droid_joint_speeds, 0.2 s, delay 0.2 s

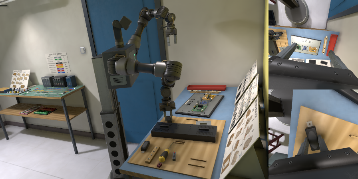R joints 85 17 -124 120 -61 -21 -94, 365 -157 29, 0 0 -100, 98 22 0, 31. L joints 157 32 -129 109 -77 51 128, 430 289 509, 0 0 -100, 44 90 0, 110. Torso joints 812. Base. Camera 482 -1620 738, -21 93 -30, 97 18 -15

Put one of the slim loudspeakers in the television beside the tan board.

[0.45, 0.12, 0.22, 0.28, -0.18, 0.43, 0.39, 0.82, 0.00, 0.00, 0.00, 0.00, 0.00, 0.00, 0.00, 0.00, -0.001, 0.000, 0.000, 0.00]
